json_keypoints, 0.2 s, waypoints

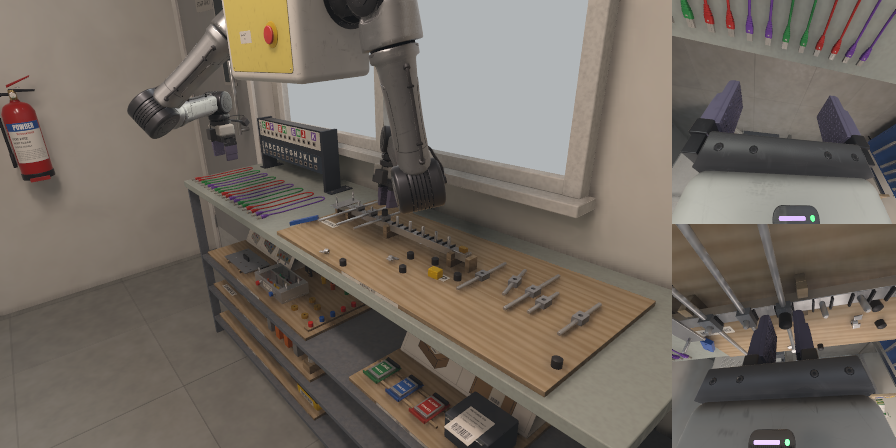R 254 -13 903, -17 0 -98, -2 -100 0, 24. L 40 569 991, 0 0 -100, 0 -100 0, 94. Base. Camera -559 -888 1337, 54 75 -38, 80 -60 -6
{"right": {"points": [274.3, -13.3, 1021.0, 254.0, 9.1, 902.9, 253.0, -34.5, 902.8]}, "left": {"points": [39.8, 569.4, 1111.1, 39.9, 512.5, 991.0, 40.0, 626.5, 991.1]}, "base": [0.0, 0.0, 0.000]}

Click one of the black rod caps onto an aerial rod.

{"right": {"points": [239.6, -12.7, 1021.1, 239.6, 9.1, 901.1, 238.7, -34.5, 901.1]}, "left": {"points": [39.0, 569.0, 1111.3, 39.0, 512.0, 991.3, 39.0, 626.0, 991.3]}, "base": [0.1, 0.3, 0.000]}
